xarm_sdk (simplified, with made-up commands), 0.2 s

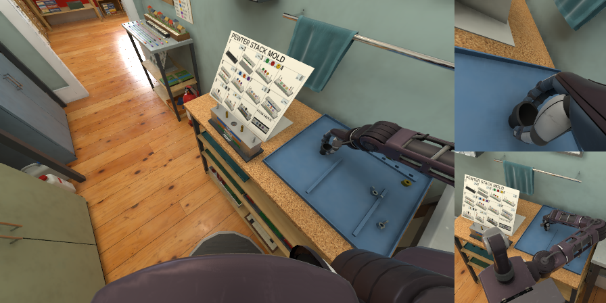R 454 -397 40, 0 0 -100, 99 -14 0, 32, tips 13 17 104, 20 61 105, 5 62 105, -8 33 51, -17 33 45. Base. Camera 122 -6 508, 57 -2 -82, -3 -100 0
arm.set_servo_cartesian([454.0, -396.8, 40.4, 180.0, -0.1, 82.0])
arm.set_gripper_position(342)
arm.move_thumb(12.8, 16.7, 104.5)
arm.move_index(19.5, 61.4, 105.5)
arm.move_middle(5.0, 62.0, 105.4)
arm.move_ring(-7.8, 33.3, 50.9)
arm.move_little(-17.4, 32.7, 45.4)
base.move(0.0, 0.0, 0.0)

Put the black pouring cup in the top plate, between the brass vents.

arm.set_servo_cartesian([454.1, -396.3, 43.1, 180.0, -0.1, 82.0])
arm.set_gripper_position(186)
arm.move_thumb(13.7, 31.0, 101.5)
arm.move_index(18.7, 54.7, 104.2)
arm.move_middle(5.0, 53.7, 103.2)
arm.move_ring(-7.9, 33.3, 49.8)
arm.move_little(-17.4, 33.7, 43.7)
base.move(0.1, 0.1, 0.0)
